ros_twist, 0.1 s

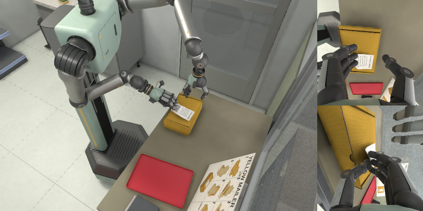R 469 -54 943, 89 -9 -44, 43 -9 90, 0, tips 0 -6 144, 23 5 144, 0 8 146, -23 2 145. L 575 -1 998, 0 -1 -100, 98 -17 0, 60, tips 0 40 145, 23 -39 146, 0 -38 147, -23 -39 147. Base. Camera 645 -867 1934, -20 61 -77, 96 28 -3

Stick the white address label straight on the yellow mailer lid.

right_twist: {linear: {x: 0.015, y: -0.002, z: 0.007}, angular: {x: 0.11, y: 0.02, z: 0.15}}
right_gripper: {position: 0.000}
right_thumb: {thumb_x: 0.000, thumb_y: 0.000, thumb_z: 0.000}
right_index: {index_x: 0.000, index_y: 0.000, index_z: 0.000}
right_middle: {middle_x: 0.000, middle_y: 0.000, middle_z: 0.000}
right_ring: {ring_x: 0.000, ring_y: 0.000, ring_z: 0.000}
left_twist: {linear: {x: 0.000, y: 0.000, z: 0.000}, angular: {x: 0.00, y: 0.00, z: 0.00}}
left_gripper: {position: 0.060}
left_thumb: {thumb_x: 0.000, thumb_y: 0.000, thumb_z: 0.000}
left_index: {index_x: 0.000, index_y: 0.000, index_z: 0.000}
left_middle: {middle_x: 0.000, middle_y: 0.000, middle_z: 0.000}
left_ring: {ring_x: 0.000, ring_y: 0.000, ring_z: 0.000}
cmd_vel: {linear: {x: 0.000, y: 0.000}, angular: {z: 0.00}}
